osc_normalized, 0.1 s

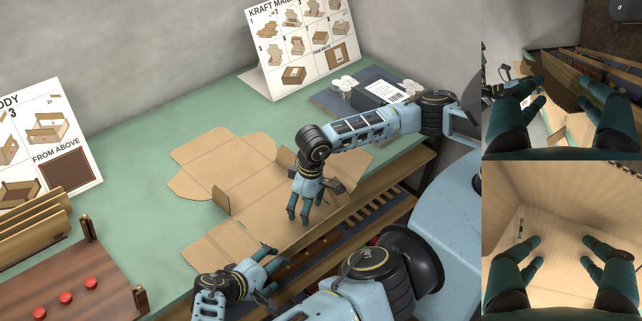R 441 -15 817, 0 0 -100, -36 93 0, 60, tips 18 -38 131, 19 38 131, -19 38 131, -19 -38 131. L 337 188 851, 12 -85 -51, -1 52 -86, 50, tips 19 33 131, 19 -33 131, -19 -33 131, -19 33 131. Base. Camera -136 660 1808, 57 -46 -69, -63 -78 0

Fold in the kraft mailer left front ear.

[0.000, 0.000, 0.000, 0.000, 0.000, 0.000, -0.10, 0.000, 0.000, 0.000, 0.000, 0.000, 0.000, 0.000, 0.000, 0.000, 0.000, 0.000, 0.000, 0.081, -0.005, 0.021, 0.000, 0.000, 0.000, 0.11, 0.000, 0.000, 0.000, 0.000, 0.000, 0.000, 0.000, 0.000, 0.000, 0.000, 0.000, 0.000, 0.000, 0.000, 0.000]
